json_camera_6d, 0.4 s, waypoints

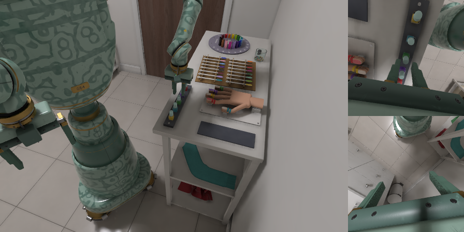R -310 84 512, 0 69 72, 81 -43 40, 110. L 22 -107 942, 1 69 73, -95 -22 23, 28. Base. Camera 1486, 0 -69 -72
{"right": {"position": [-0.310, 0.084, 0.512], "rotation": [-0.585, -0.585, 0.561, 0.811, -0.425, 0.402], "gripper": 0.110}, "left": {"position": [0.022, -0.107, 0.942], "rotation": [-0.318, 0.690, -0.650, -0.948, -0.225, 0.226], "gripper": 0.028}, "base": [0.000, 0.000, 0.000]}

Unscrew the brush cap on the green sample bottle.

{"right": {"position": [-0.310, 0.084, 0.512], "rotation": [-0.585, -0.585, 0.561, 0.811, -0.425, 0.402], "gripper": 0.110}, "left": {"position": [0.022, -0.088, 0.963], "rotation": [-0.326, 0.688, -0.648, -0.945, -0.231, 0.231], "gripper": 0.028}, "base": [0.000, 0.000, 0.000]}
